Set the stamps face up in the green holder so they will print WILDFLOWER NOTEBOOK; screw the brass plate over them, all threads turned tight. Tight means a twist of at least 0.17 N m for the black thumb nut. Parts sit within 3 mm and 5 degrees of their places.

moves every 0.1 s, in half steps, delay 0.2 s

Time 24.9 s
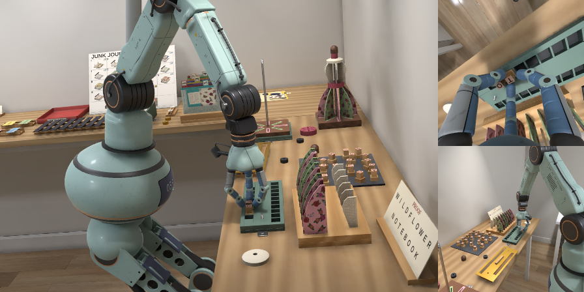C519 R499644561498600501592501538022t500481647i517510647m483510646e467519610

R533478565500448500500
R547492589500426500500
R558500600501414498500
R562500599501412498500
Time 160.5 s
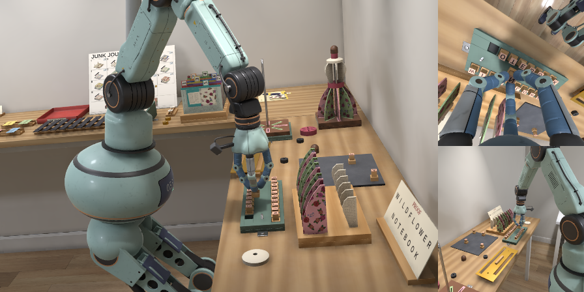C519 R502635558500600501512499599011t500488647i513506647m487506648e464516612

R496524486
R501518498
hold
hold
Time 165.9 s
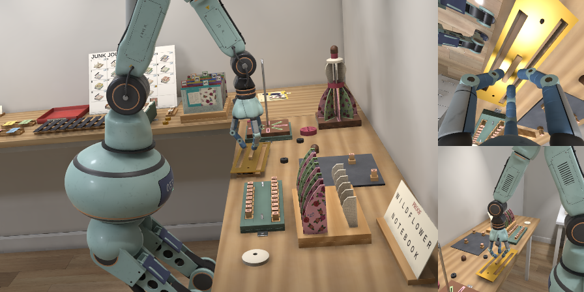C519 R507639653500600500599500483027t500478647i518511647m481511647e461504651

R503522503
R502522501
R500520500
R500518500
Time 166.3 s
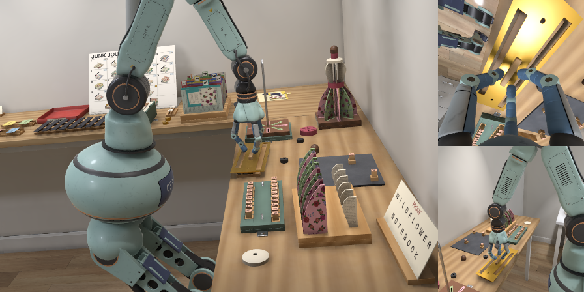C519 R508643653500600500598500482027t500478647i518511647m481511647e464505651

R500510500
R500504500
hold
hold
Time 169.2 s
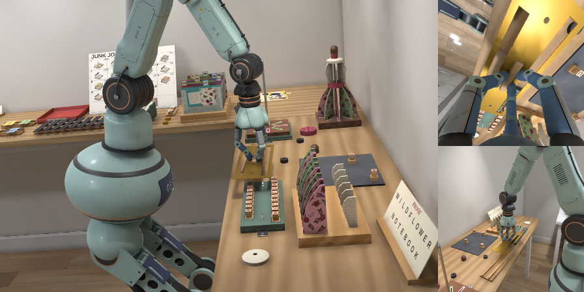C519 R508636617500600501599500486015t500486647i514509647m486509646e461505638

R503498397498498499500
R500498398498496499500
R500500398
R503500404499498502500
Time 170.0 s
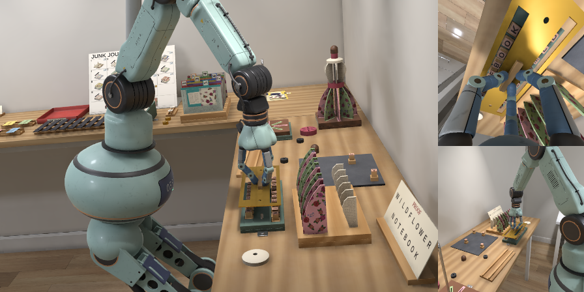C519 R508636573500600501599500490015t500486647i514509647m486509646e467515618

hold
R499504502
hold
hold
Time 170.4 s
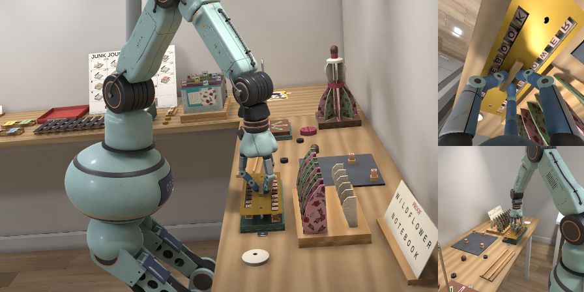C519 R508640569500600500600500490015t500486647i514509647m486509646e468517616

R500502500501500498500
R500506500503500497500
hold
hold
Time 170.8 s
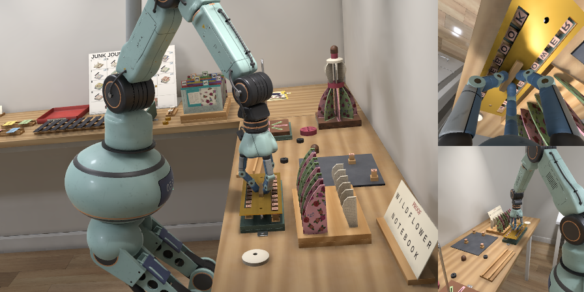C519 R508640569500600500600500490015t500486647i514509647m486509646e468517616

hold
R500498500
R500500500501500498500
R500502500
R500502500
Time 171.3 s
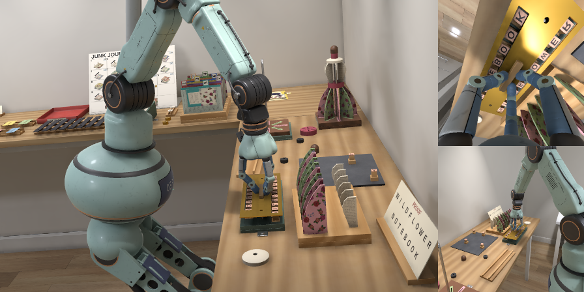C519 R508641569501600501600499490015t500486647i514509647m486509646e468517615

hold
R500500500
R500500500
hold
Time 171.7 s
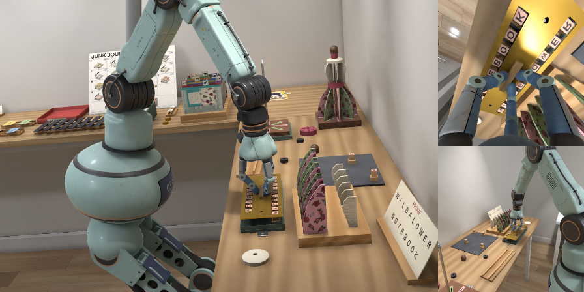C519 R508641569502600502599498490015t500486647i514509647m486509646e469517615

hold
R500506500
R500512500500500503500
R500514500
R500512500
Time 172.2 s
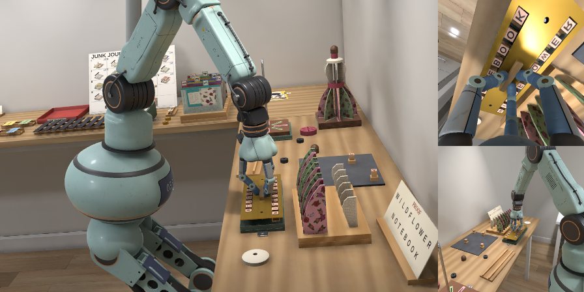C519 R508642569502600502599498490015t500486647i514509647m486509646e469518614

R500508500
R500504500
hold
hold
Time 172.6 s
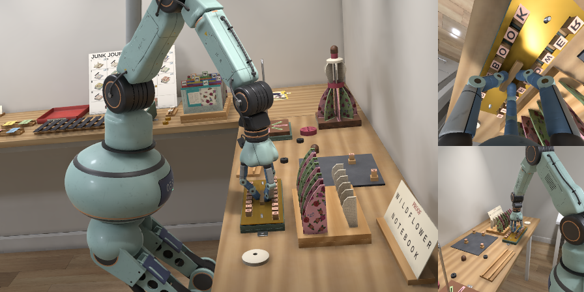C519 R508645569501600502600500490015t500486647i514509647m486509646e470520613

hold
Rt500493500i499500500m497502500
Rt500490499i500499500m496502500
Rt500488499i501500500m494503500
Rt500494500m496502500
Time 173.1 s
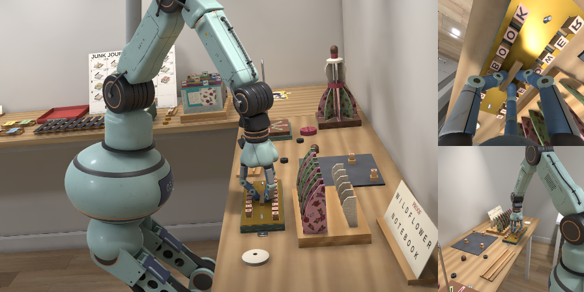C519 R508646569501600502600499490018t500484647i514509647m485510646e470520613

R497502500t500499501i500500499m501500500
Rt500504503i499500500m503499501
Rt500504503m504498501
Rm502499500
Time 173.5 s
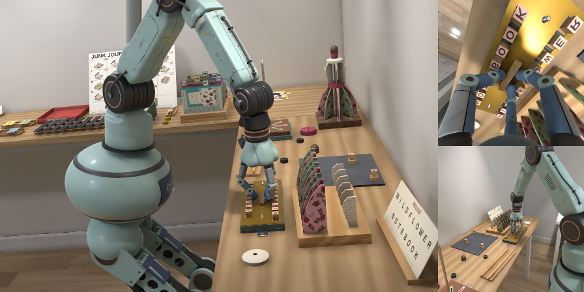C519 R509645569501600502600499490024t500479645i515509647m482512646e470520613

R500502500t500502501i499498500
hold
Ri500497500m500500499
Rt500501500
R500500500
R500488500497498500500i500499500m500500501
R502476504t500499500i501501500m499501501
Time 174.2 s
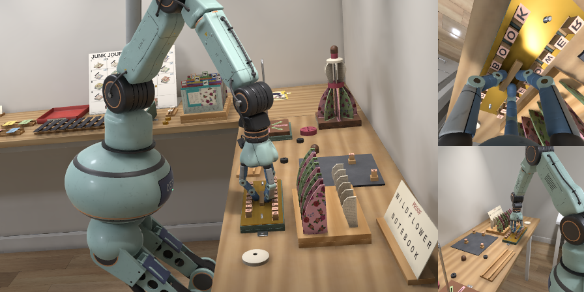C519 R508645569501600502600500490019t500483648i514509648m485511646e470520613

R505480522497486500500t500496500i503502500m497502501
R512494546499470502500t500489499i508505499m492504500
R524500578500448500500t500492499i507503499m495502500
R531500608500430500500i505502499m497500500
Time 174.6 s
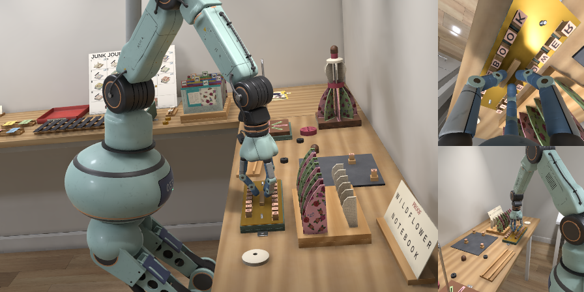C519 R509642571500600500600500495020t500483648i515510648m484511647e469517616

R535500623500420500500t500500499
R537502633502416501500
R543502645503412500500m525510497
R539500634503412500500m507502499
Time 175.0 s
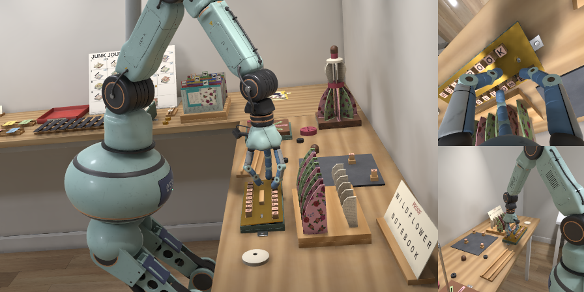C519 R514642589500600499592501540046t500475647i521513647m457503648e470514626

R535498629503414500500i500499500m501500500
R536500627503416500500
R536502627503416500500
R534506620503420500500
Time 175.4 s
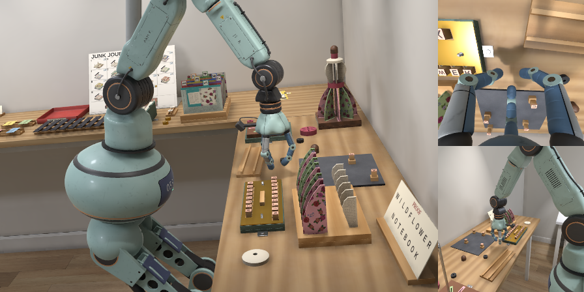C519 R522642616500600499556501583033t500476647i522513647m480513646e472512638

R527512591503440500500
R516518559501462498500
R507514529501480498500
hold
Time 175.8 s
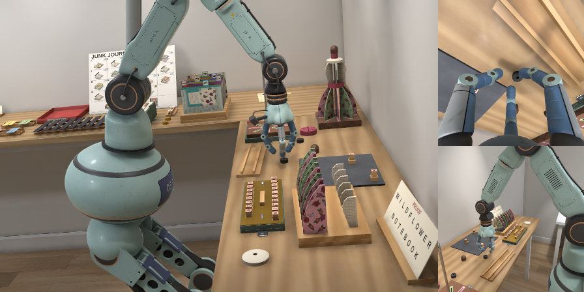C519 R530643643500600500495500600033t500476647i522512647m479512647e476513647

hold
hold
R503508500500492500500
R504516501500484500500
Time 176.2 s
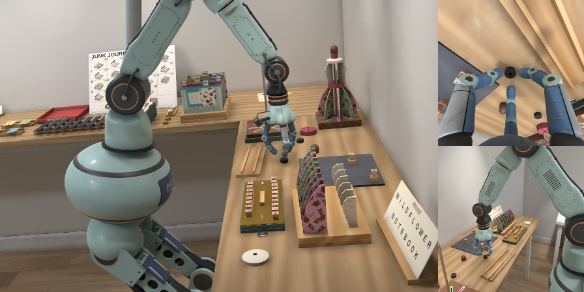C519 R531645647500600500486500599033t500476647i522512647m479512647e478514649

R504520501500488500500
R501518498
R498518499
R500516500500500500500
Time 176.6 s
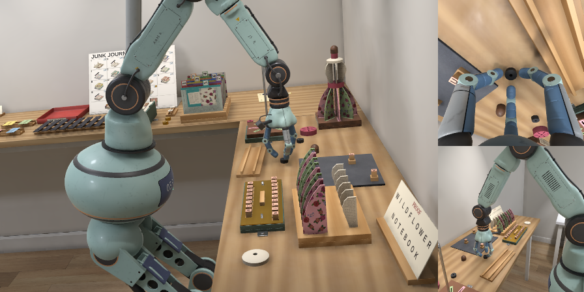C519 R531647647500600500479500598033t500476647i522512647m479512647e480516649

R500510500
hold
hold
hold
